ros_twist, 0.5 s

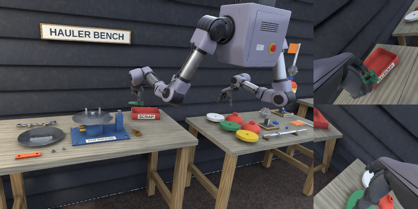R 330 -290 143, 0 0 -100, 100 0 0, 96, tips 15 -12 123, 26 105 124, 5 106 125, -16 106 122, -40 102 103. L 519 314 143, -1 0 -100, -84 54 0, 26, tips 15 -26 124, 22 -67 125, 5 -67 125, -12 -42 56, -28 -39 51. Base. Camera -710 929 580, 81 -50 -31, -50 -86 8

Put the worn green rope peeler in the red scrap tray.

right_twist: {linear: {x: 0.000, y: 0.000, z: 0.000}, angular: {x: 0.00, y: 0.00, z: 0.00}}
right_gripper: {position: 0.096}
right_thumb: {thumb_x: 0.000, thumb_y: 0.000, thumb_z: 0.000}
right_index: {index_x: 0.000, index_y: 0.000, index_z: 0.000}
right_middle: {middle_x: 0.000, middle_y: 0.000, middle_z: 0.000}
right_ring: {ring_x: 0.000, ring_y: 0.000, ring_z: 0.000}
right_little: {little_x: 0.000, little_y: 0.000, little_z: 0.000}
left_twist: {linear: {x: 0.097, y: -0.178, z: -0.061}, angular: {x: 0.00, y: 0.01, z: -0.40}}
left_gripper: {position: 0.011}
left_thumb: {thumb_x: 0.000, thumb_y: 0.000, thumb_z: 0.000}
left_index: {index_x: 0.000, index_y: 0.000, index_z: 0.000}
left_middle: {middle_x: 0.000, middle_y: 0.000, middle_z: 0.000}
left_ring: {ring_x: 0.000, ring_y: 0.000, ring_z: 0.000}
left_little: {little_x: 0.000, little_y: 0.000, little_z: 0.000}
cmd_vel: {linear: {x: 0.000, y: 0.000}, angular: {z: 0.000}}
